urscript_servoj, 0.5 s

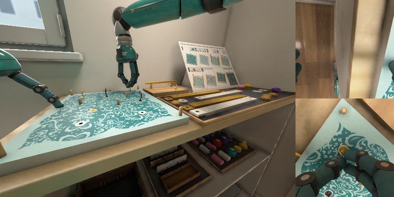R joints 123 50 -87 75 -78 87 8, 602 -126 857, -2 -4 -100, -73 -68 4, 0, tips 0 -6 146, 12 6 147, -12 5 146. L joints 95 69 -59 109 -89 84 -28, 504 167 817, 2 -16 -99, 2 -99 16, 126, tips 0 75 145, 12 -74 147, -12 -74 147. Torso joints 355. Base. Head -23 17. Camera 176 -36 922, 88 -37 -29, -39 -92 0
servoj([2.1482, 0.8662, -1.5235, 1.3004, -1.3611, 1.5240, 0.1400]) # right
rq_move(255) # right
set_thumb([0.000, -0.006, 0.146]) # right
set_index([0.012, 0.006, 0.147]) # right
set_middle([-0.012, 0.005, 0.146]) # right
servoj([1.6623, 1.2010, -1.0316, 1.8988, -1.5453, 1.4700, -0.4804]) # left
rq_move(0) # left
set_thumb([0.000, 0.075, 0.145]) # left
set_index([0.012, -0.074, 0.147]) # left
set_middle([-0.012, -0.074, 0.147]) # left
set_torso([0.355])
set_base([0.000, 0.000, 0.0000])
set_head([-0.3985, 0.2995])

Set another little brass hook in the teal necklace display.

servoj([2.1587, 0.8676, -1.5195, 1.2931, -1.3551, 1.5372, 0.1439]) # right
rq_move(249) # right
set_thumb([0.000, -0.011, 0.147]) # right
set_index([0.012, 0.011, 0.147]) # right
set_middle([-0.012, 0.010, 0.146]) # right
servoj([1.6755, 1.1659, -1.0711, 1.8851, -1.5839, 1.5109, -0.4532]) # left
rq_move(18) # left
set_thumb([0.000, 0.060, 0.151]) # left
set_base([0.000, 0.000, -0.0002])
set_head([-0.3962, 0.2998])
